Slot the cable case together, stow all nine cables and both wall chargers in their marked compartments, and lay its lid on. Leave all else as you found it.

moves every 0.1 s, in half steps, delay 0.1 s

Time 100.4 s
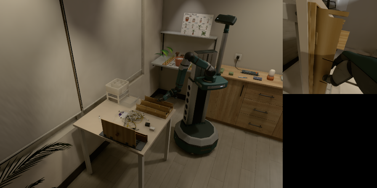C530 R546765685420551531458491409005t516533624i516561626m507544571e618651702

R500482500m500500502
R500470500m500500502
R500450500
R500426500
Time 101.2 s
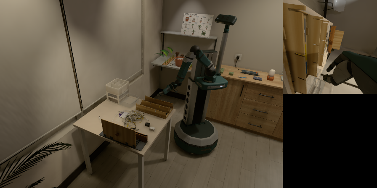C530 R544743680420553530460491409004t515534625i516560626m506544574e631636705

R452496395494488491500
R450506387494488491500
R452506386495490492500
R454506387496490491500
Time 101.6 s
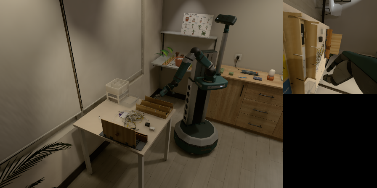C530 R533742657422559521467490406003t515534625i516560626m506544574e629640697

R454508387495490492500
R454508387495492492500
R455508390495492492500
R457508391495494492500
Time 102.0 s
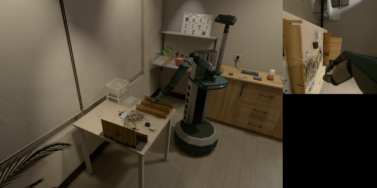C530 R524743637424563516472490405003t515534625i516560626m506544574e626648691

R457508391495494492500
R457508391496494491500
R466506414
R484504453
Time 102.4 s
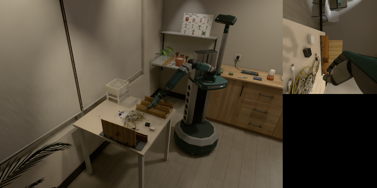C530 R514745615428569511475489404003t515534625i516560626m506544574e620665680

hold
hold
R503502499500500500500
hold
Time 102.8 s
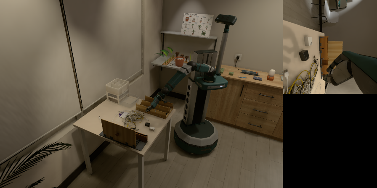C530 R514745613428569510475489404003t515534625i516560626m506544574e620666680

R500500500
B502500499
B509500497
B520500493
B531500489
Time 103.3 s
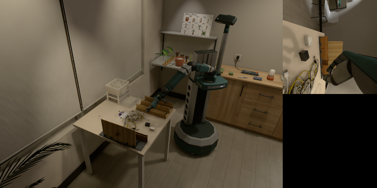C530 R514745612428569511475489404003t515534625i516560626m506544574e620667678

B541499486
B550499483
B558499481
B564499480
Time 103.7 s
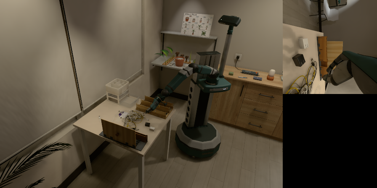C530 R512745604429569513471489405003t515534625i516560626m506544574e621667666

R499500502 B568499477
B570499476
B572498475
B572498475
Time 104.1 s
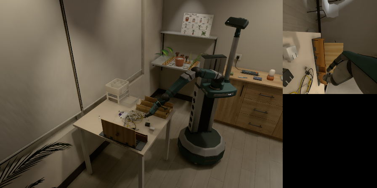C530 R509745585430569519465489407003t515534625i516560626m506544574e622667636

B569499478
B564499480
B558499480
B551499482
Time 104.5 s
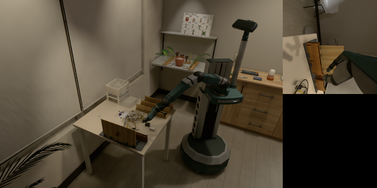C530 R505745571431569523459489409003t515534625i516560626m506544574e621667619

R501500498 B543499486
B533499489
B522500493
B511500498
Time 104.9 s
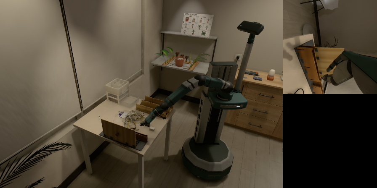C530 R501745560432569526455489411003t515534625i516560626m506544574e619667602

hold
hold
hold
hold
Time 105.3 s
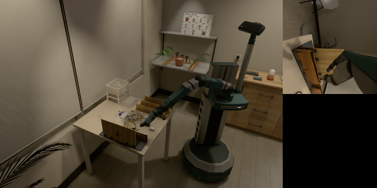C530 R501745559432569526455489411003t515534625i516560626m506544574e619667601

R486526493501498503500
R471552486
R471564486501498503500
R482552490501498504500
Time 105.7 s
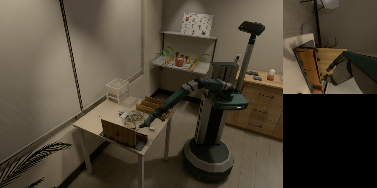C530 R498752557432568526456489411003t515534625i516560626m506544574e616677600

R493540496
R499534497
R501528498500500500500
R500520500
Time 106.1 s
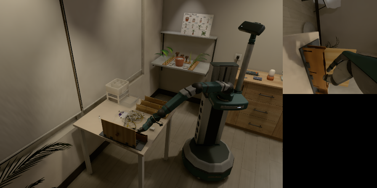C530 R496760557430567526456489411003t515534625i516560626m506544574e615683599

R500518500
R500516500
R500512500
hold
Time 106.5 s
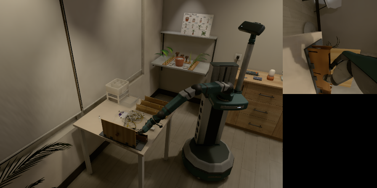C530 R496764557430567526456489411003t515534625i516560626m506544574e614686599

hold
hold
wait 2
R503498499
R503498497
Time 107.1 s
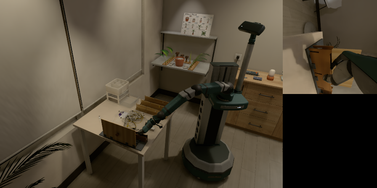C530 R496764557430567526456489411003t515534625i516560626m506544574e614686599

hold
hold
hold
R498500499t500505500i500494500
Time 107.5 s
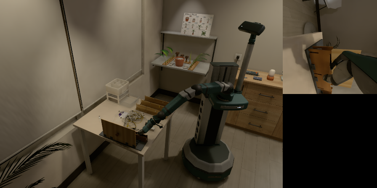C530 R496764556430567526456489411003t515534625i516560626m506544574e614686599

R497500497
R498498495t500505500i501493500
R498498495501500498500t500505500i501494500
R497498497t500502500i501497499
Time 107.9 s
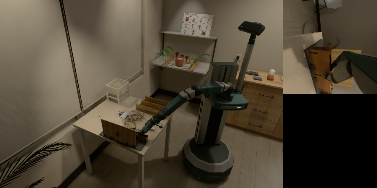C530 R496764556430567525456489411000t515538625i516555626m506544574e614687599

Rt500505498i501494498m500500499
Rt501510496i502490496m500500497
R502498501t501512495i502487495
R502488501m500500497
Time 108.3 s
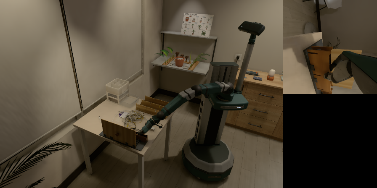C530 R495764555431568526456489411000t516539624i517553626m506544572e614687599

R500478500t501512496m500500497
R500470500m500500497
R502470501m500500497
R502458505
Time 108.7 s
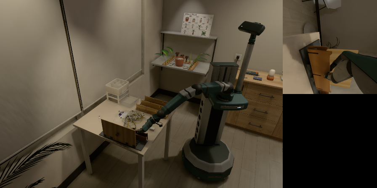C530 R496759555431567526456489411000t516539624i517553626m506544569e615685599

R505446510m500500497
R509434518500502500500
R511428523m500500497
R512422525498504499500
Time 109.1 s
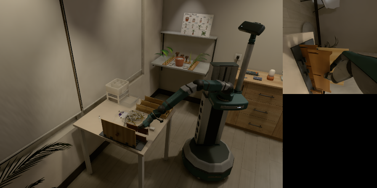C530 R497748558431567526456489411000t515539624i517553626m506544565e616675600

R512428525
R509454518500502500500m500501499
hold
hold
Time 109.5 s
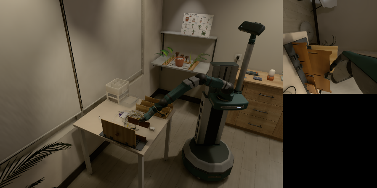C530 R499736562431567527454488412000t515539624i517553626m506544563e620663603

R497500501
hold
hold
B503500498
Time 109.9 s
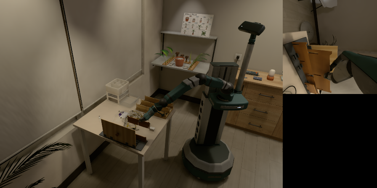C530 R499736562431567527454489412000t515539624i517553626m506545563e620663603

B508500494
B514500488
B520500483
B526499478
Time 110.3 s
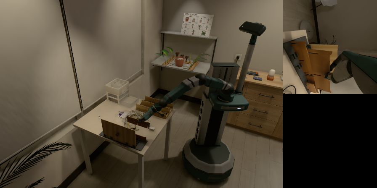C530 R497736562432567529452489413000t515539624i517553626m506545563e620663601

R500500500 B532499473
R499500502 B537499469
Rt502512496 B542499465
B547498460
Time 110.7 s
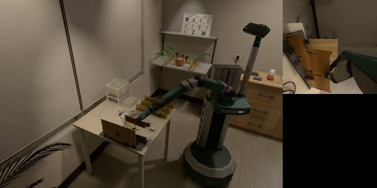C530 R490736565434567534446489417000t515539624i517553626m506545563e616663594

B552498456
B556498453
R500500500 B560497450
B564497445
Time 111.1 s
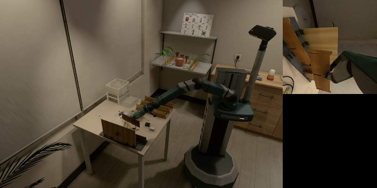C530 R479736571440567543434489426000t516539624i517553626m506545563e607663580

B568496443
B570496442
B572496440
B575496439
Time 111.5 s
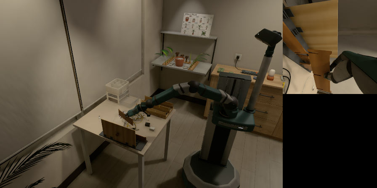C530 R469736578447567552424489436000t516539624i517553626m506545563e598663571

B577495436
B578495434
B578495435
R500500502 B578495436
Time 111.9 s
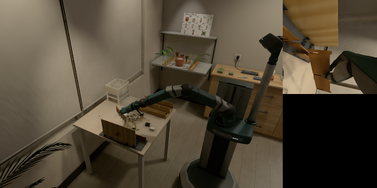C530 R456736591459567562412489454000t516539624i517553626m506545563e579663555

B578495435
B578495435
B577495437
B575495438
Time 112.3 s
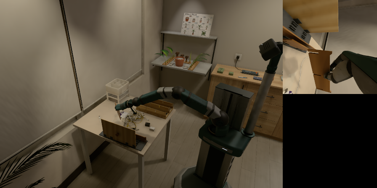C530 R448736603470567568406489469000t516539624i517553626m506545563e566663548

B572495440
Rt503512496 B569495443
B567496446
R500500500 B564496449
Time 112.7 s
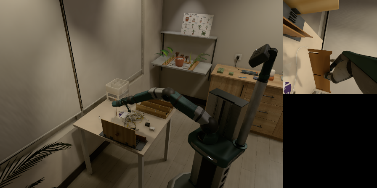C530 R443736617482567572402489486000t516539624i517553626m506545563e548663542

B560496451
B556497454
B552497460
B547498464
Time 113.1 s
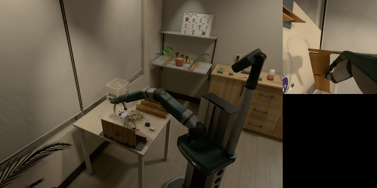C530 R439736630494567574401489502000t516539624i517553626m506545563e529663539

B542498467
R500500500 B537498472
B531499477
B525499484
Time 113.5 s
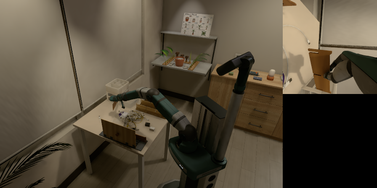C530 R438736638501567574401489512000t516539624i517553626m506545563e520663539

R500498497 B520499488
B514499490
B508499495
hold
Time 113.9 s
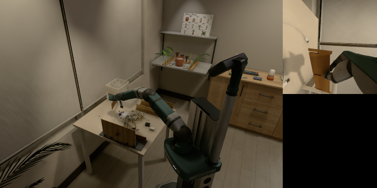C530 R436736640503567574402489514000t516539624i517553626m506545563e515663539

hold
hold
hold
R539504525500506500500 B500500500
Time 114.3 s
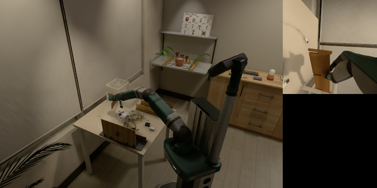C530 R436736640503567574402489514000t516539624i517553626m506545563e515663539

R577506548501512498500
R599508562501516498500
R597508561501516498500
R596510563501516498500
